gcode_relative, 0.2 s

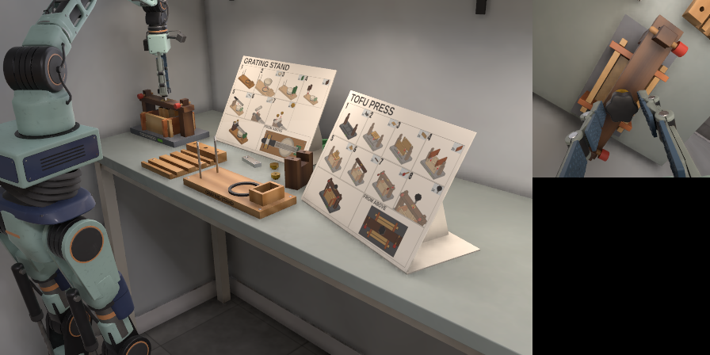R 640 229 173, 0 0 -100, -80 -61 0, 52. Base. Camera -738 -1237 612, 74 56 -37, 59 -81 -5

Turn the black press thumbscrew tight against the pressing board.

G91 G1 X0.0 Y0.9 Z0.9 A0.0 B0.0 C24.0 S51.8
